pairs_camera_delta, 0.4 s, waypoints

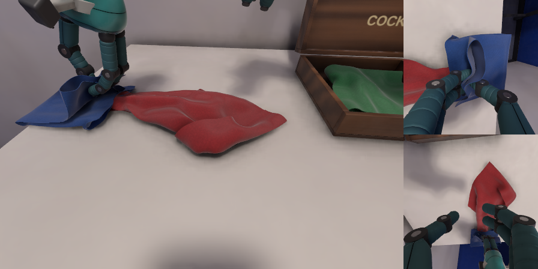R 71 -184 247, -17 72 67, -14 66 -74, 37, tips 0 -28 145, 12 26 146, -12 27 146. L -170 -84 309, -31 67 68, -92 -39 -3, 0, tips 0 4 145, 12 -5 148, -12 -6 147. Base. Head 6 41. Camera 184, 0 -75 -66

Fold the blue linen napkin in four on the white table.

R: position x=+0 y=+0 z=+0 grip=+1 thumb thumb_x=+0 thumb_y=+0 thumb_z=+0 index index_x=+0 index_y=+0 index_z=+0 middle middle_x=+0 middle_y=+0 middle_z=+0 | L: position x=+4 y=+12 z=+5 rotation rx=+0.0 ry=+0.1 rz=+0.0 thumb thumb_x=+0 thumb_y=-24 thumb_z=-15 index index_x=+0 index_y=+22 index_z=-12 middle middle_x=+0 middle_y=+18 middle_z=-10 | base forward=+0 left=+0 turn_left=+0.0
